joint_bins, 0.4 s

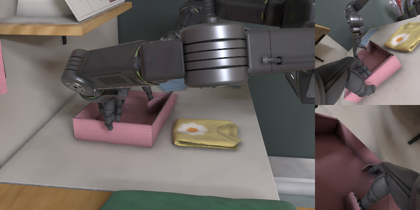R joints 97 33 -113 112 46 -71 99, 533 -88 28, 5 0 -100, 99 -10 5, 81, tips 12 -10 103, 17 88 104, 3 90 106, -10 90 103, -23 88 85. L joints 98 42 -112 77 -33 59 99, 547 141 69, -1 -15 -99, 9 98 -15, 28, tips 13 -19 104, 18 -60 105, 3 -60 105, -10 -60 103, -23 -62 91. Torso joints 618. Base. Camera 326 925 429, 13 -92 -37, -99 -14 -1

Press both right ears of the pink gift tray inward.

131 119 124 124 131 129 133 255 128 128 128 129 129 128 128 128 128 128 128 128 128 128 128 128 128 128 128 128 128 128 98 128 128 128 128 128 128 128 128 128 128 128 128 128 128 128 128 128 128 128
